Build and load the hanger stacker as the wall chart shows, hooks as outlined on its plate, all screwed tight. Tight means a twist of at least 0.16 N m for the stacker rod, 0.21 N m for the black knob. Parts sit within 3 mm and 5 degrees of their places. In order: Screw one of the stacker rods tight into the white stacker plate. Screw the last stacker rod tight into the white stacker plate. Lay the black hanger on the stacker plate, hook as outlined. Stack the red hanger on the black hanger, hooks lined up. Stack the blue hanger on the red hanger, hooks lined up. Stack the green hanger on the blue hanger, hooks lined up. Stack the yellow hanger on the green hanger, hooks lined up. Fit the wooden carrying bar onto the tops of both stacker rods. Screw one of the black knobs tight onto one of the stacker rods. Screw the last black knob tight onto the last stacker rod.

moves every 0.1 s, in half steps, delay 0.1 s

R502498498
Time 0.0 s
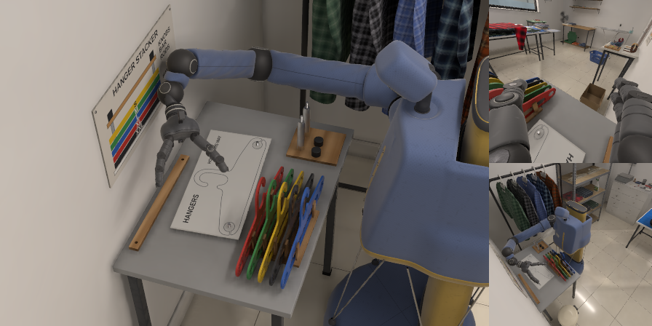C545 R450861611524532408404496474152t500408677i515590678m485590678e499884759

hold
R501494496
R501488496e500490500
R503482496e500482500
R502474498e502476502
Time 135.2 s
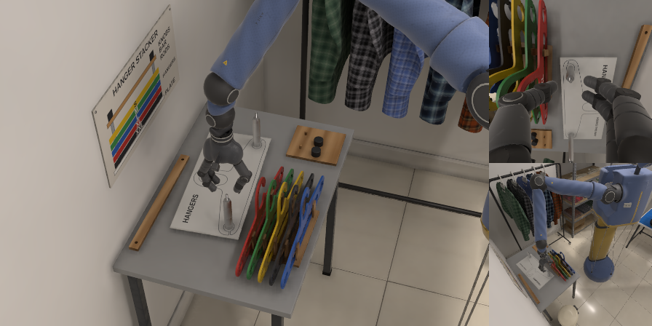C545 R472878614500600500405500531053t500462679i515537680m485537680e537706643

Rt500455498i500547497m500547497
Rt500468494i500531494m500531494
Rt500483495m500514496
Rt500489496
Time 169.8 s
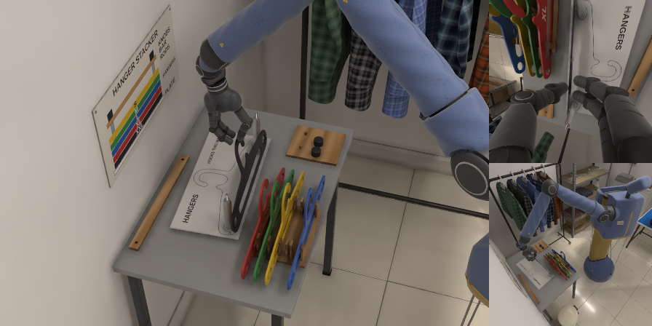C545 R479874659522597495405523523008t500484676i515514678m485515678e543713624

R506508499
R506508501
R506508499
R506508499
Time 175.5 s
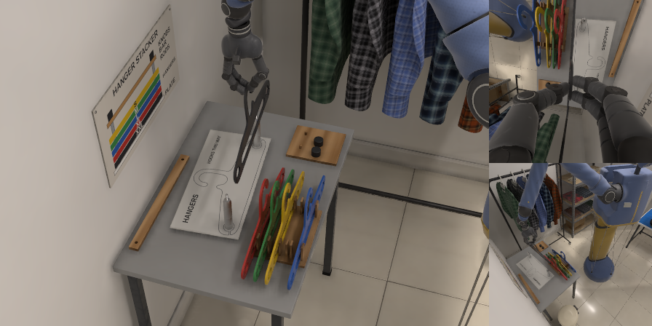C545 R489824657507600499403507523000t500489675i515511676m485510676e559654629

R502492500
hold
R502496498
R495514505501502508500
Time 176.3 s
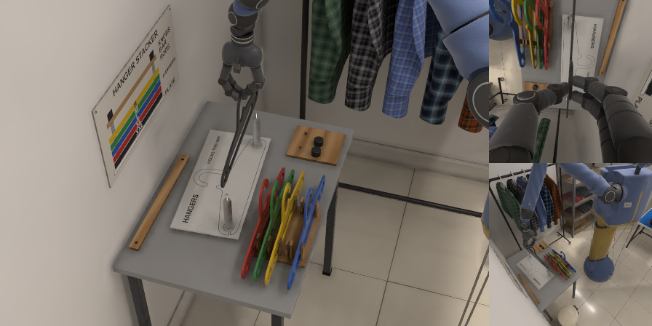C545 R484834661491600502403491524000t500489675i515511676m485510676e561659635

R491610531512490540500e492590557
R504608531510488540500e490594555
R509604532508486540500e486604553
R511596534506486541500e481610546
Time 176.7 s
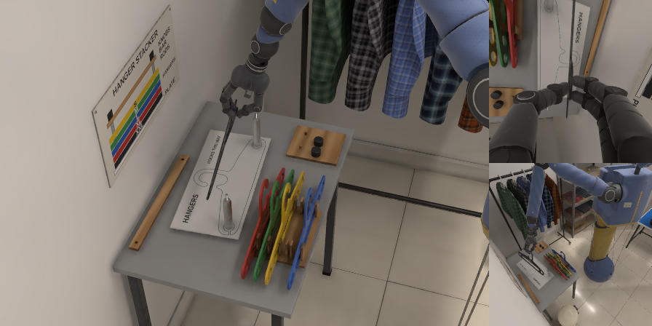C545 R481858668464593507408463515000t500489675i515511676m485510676e560676646

R509588534504488541500
R509572524502492531500
R504556511502496516500
R504534503
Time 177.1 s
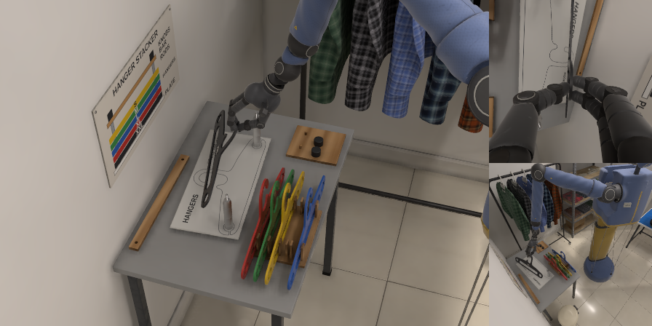C545 R481876674443582504418443507000t500489675i515511676m485510676e556696654

R502514498
hold
hold
hold
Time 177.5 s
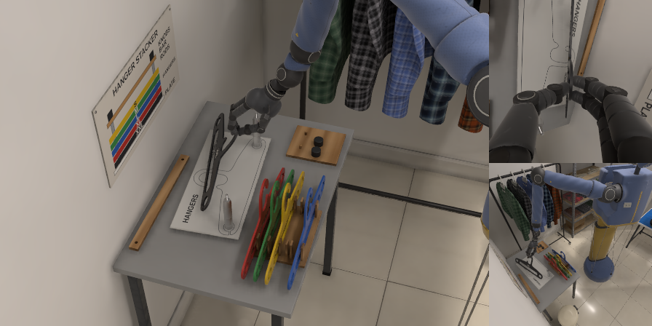C545 R481880674442581505419441507000t500489675i515511676m485510676e554702654

hold
R500498498
R500498498
hold
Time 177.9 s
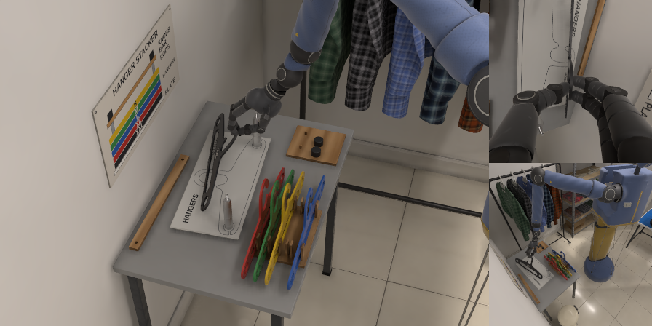C545 R481880674442581505419441507000t500489675i515511676m485510676e554702654

hold
R504516499500500502500
R508536499
R529548496500498502500
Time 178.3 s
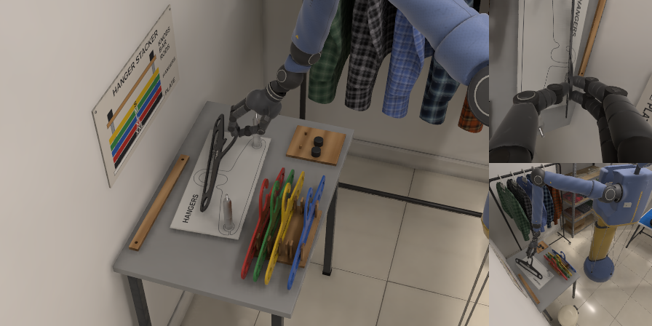C545 R482883674441581504419441507000t500489675i515511676m485510676e553703654

R551548495501500504500
R559552495501500506500
R558560492501500508500
R552566493501500508500
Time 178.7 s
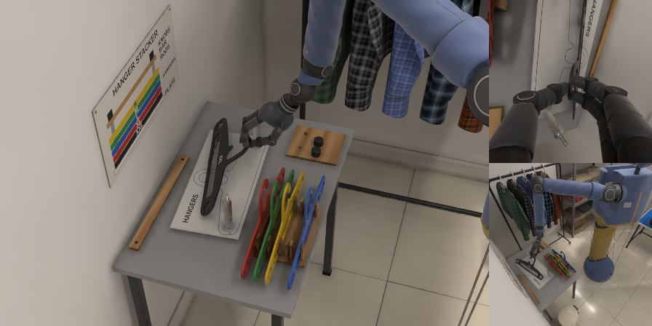C545 R491894674439579505421438506000t500488676i515510676m485510676e548714654

R543572494501500508500
R533570495501500506500
R525564496501500504500
R519556497500500502500
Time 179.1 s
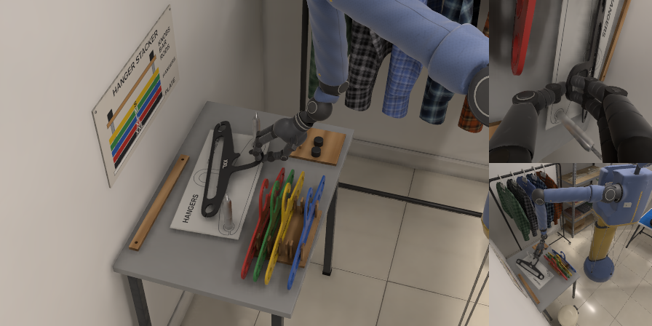C545 R499909673434575505426434506003t500484678i515509675m485510675e541734651

R515548496500500500500
R510530498i500484493m500484493
hold
hold
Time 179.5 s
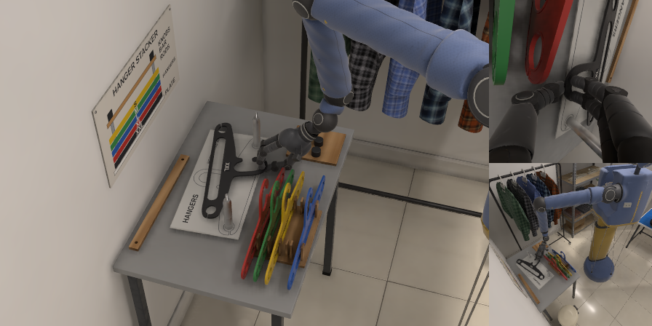C545 R502917673431573505428431506006t500481679i515509675m485509675e537748648

hold
R502498498t500512492i500507501m500507501
R504496499t500476497i500533503m500533503
R508490497t500479497i500529503m500529503
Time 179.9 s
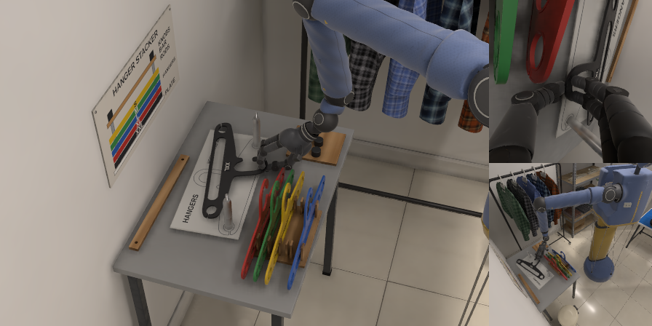C545 R502917673432573505427431506009t500483677i515513675m485514675e537748648

R513484496t500482499i500519501m500519501
R519476497499500496500t500496499
R516472498499500492500t500493495i500506495m500506495
R492470503497498477500t500498490i500497483m500497483
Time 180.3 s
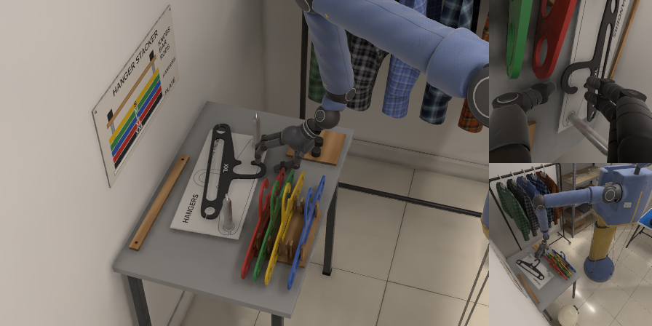C545 R505914672434575505425434506053t500462675i515538677m485538677e538744649

R465474507495498465500t500502486e510408503
R436488511494498457500t500505496i500502501m500502501
R413506511495498449500t500497501i500500497m500500497
R399508511498500447500t500499499
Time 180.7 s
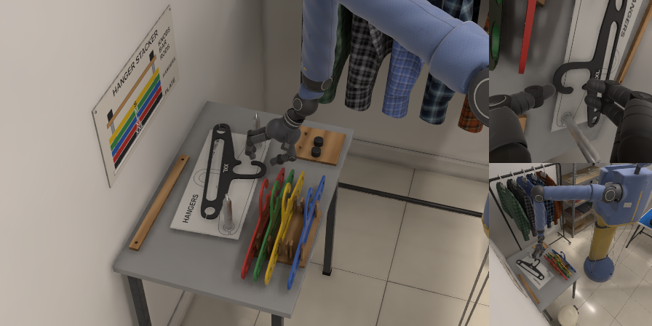C545 R496911674454589502411454506052t500463664i515538667m485538667e540728651

R402508506498502447500t500501494
R402502504497502449500t500502498i500499500m500499500
R415500502498502455500t500504499i500498500m500497500
R444508498500502470500t500501500i500500499m500500499
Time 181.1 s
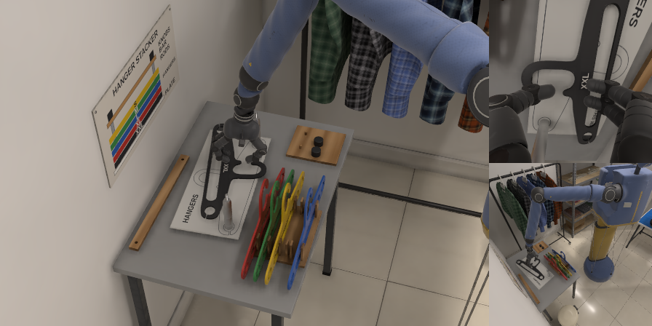C545 R477914675489599499401489507049t500463662i515534662m485534661e538729649

R474516496502502484500t500501500i500498498m500499498
R492512497t500499498i500502500m500502500
hold
R502498500
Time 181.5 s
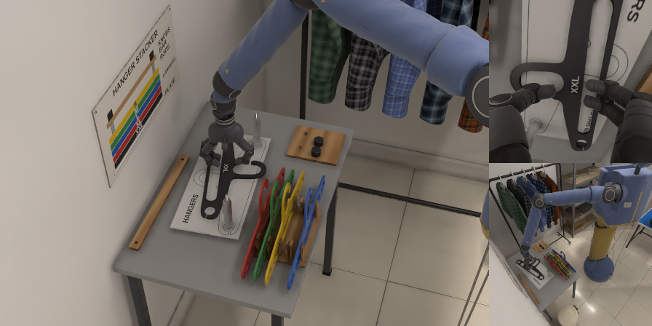C545 R471917675500600500400500508047t500464660i515534660m485534660e534739647

R502498500
hold
hold
R496510499500498500500
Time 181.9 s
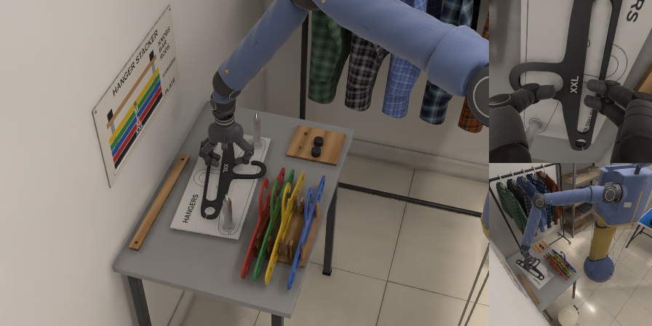C545 R471917675500600500400500508048t500464660i515535661m485535661e534740646

R492520501
R494526501
R500522502
R502516500
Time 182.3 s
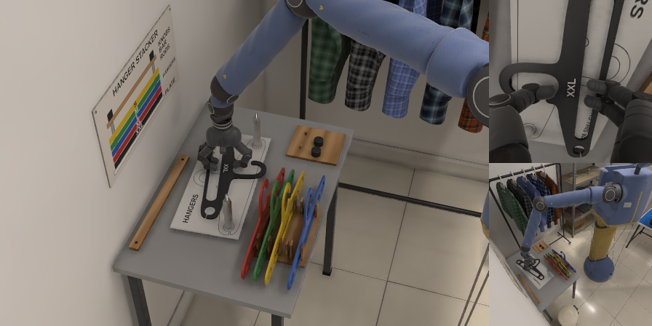C545 R469922675500600500400500507049t500464659i515535661m485535661e533744645

R504510499
R504502501
R502498500
hold
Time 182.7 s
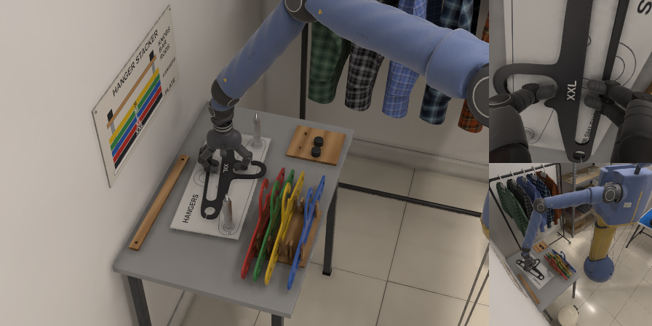C545 R470924675500600500400500507048t500464659i515535661m485535661e532747645

hold
Rt500505499i500495499m500495499
hold
hold
Rt500506500i500495500m500495500
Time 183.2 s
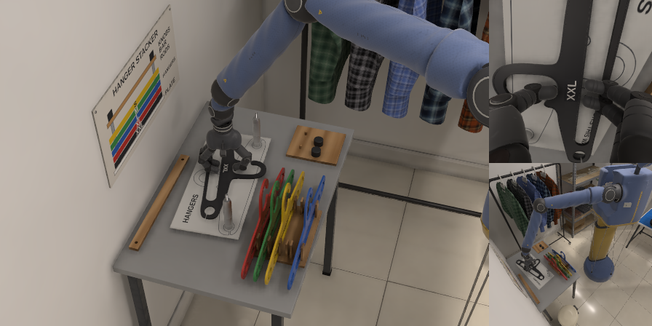C545 R469924675500600500400500507041t500468659i515531660m485531660e532747644

Ri500495500m500495500
Rt500499500i500495500m500499500
Rt500501498i500499499m500498499
Rt500503498i500499499
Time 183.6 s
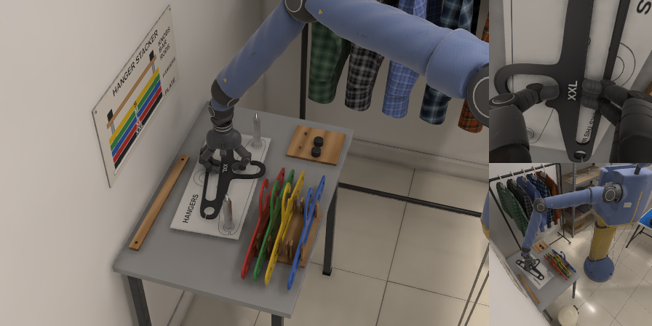C545 R469924675500600500400500507036t500469659i515528660m485528660e532747644

R504494499
R504486499t500504499i500498499m500497499
R502474500
R502460500
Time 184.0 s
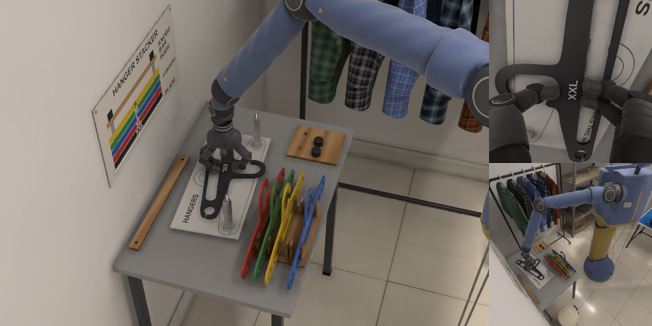C545 R469923675500600500400500507035t500470659i515528660m485528660e533746645

R502434498t500504498i500497499m500496499
R502404500t500505498
R504382501i500496499m500495499
R504372501t500506498m500495498e517418507
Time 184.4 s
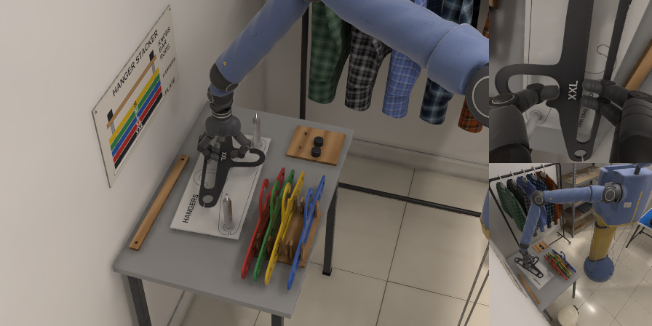C545 R469907675499600501400499507035t500471659i515528660m485528660e536734647

R510380503498490498500i500495499m500494498
R523398509498474498500i500495498
R534432513499456496500
R546466519501438496500
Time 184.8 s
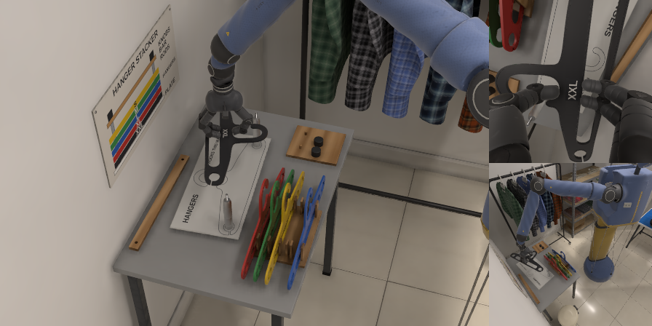C545 R472884677500600501400500494035t500471659i515528660m485528660e541713649

R550494515501430494500
R545498513501426496500
R536498503499428496500
R529496494499428496500
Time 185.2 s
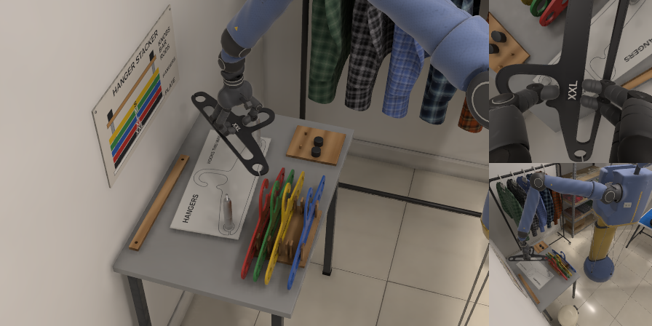C545 R481882680502600502417503445035t500470659i515528660m485528660e541705646

R518496487498428498500
R509496481498428500500
R502498476496428499500
R494498469496426499500
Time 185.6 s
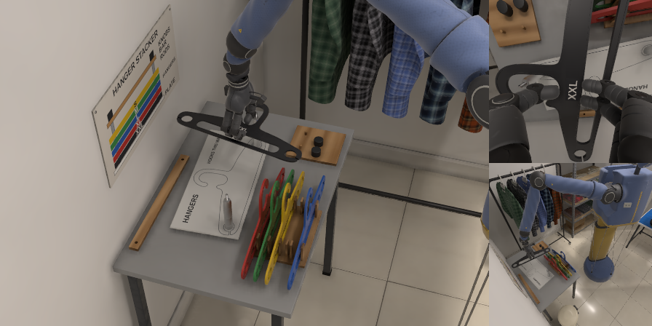C545 R484882677503600503457503410035t500470659i515528660m485528660e538702643

R489498466496426499500
R485496465498426502500
R483496465498428502500
R483496467498428502500
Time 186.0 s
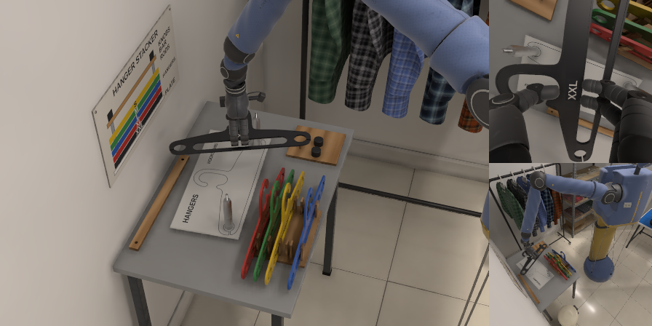C545 R481883670502600502511502401035t500470659i515528660m485528660e535701639

R484496471498428502500
R485494478498426502500e473512480
R488494482498428500500
R490492484498426500500
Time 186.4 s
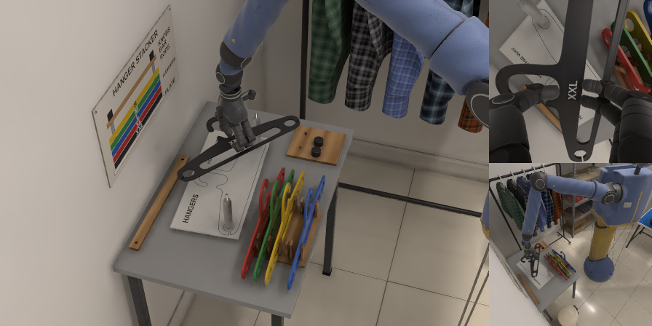C545 R477883664500600501561501421035t500470659i515528660m485528660e530699635

R492494487498428502500
R495494491498432502500
R497502495498442500500
R498514498500460500500
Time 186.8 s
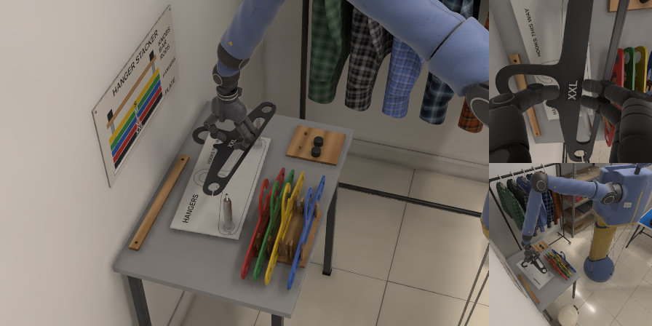C545 R475882661500600500592500462035t500470659i515528660m485528660e526698630

R500516498500478500500
R504508499
R504498499500498502500
R504496499
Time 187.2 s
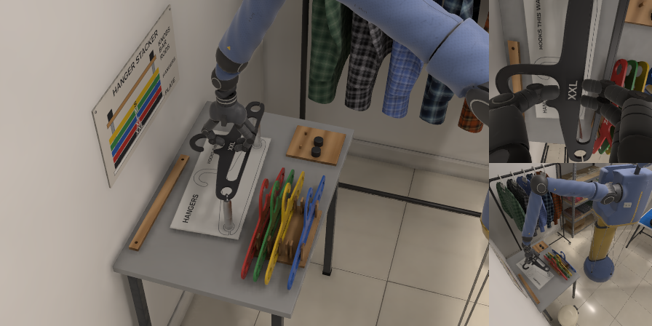C545 R475885661501600500597499476035t500470659i515528660m485528660e524701629

hold
hold
hold
hold
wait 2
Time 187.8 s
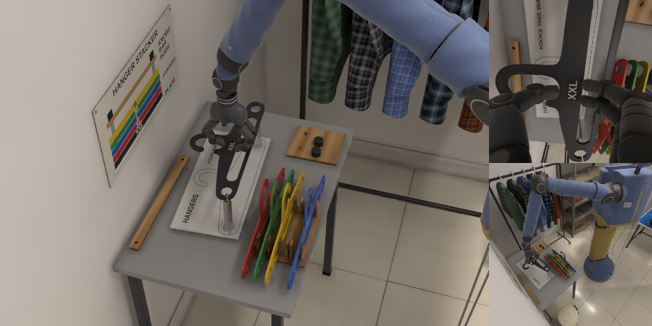C545 R475885661500600500597500476035t500470659i515528660m485528660e524701629

R504494499
hold
hold
hold
R502510498
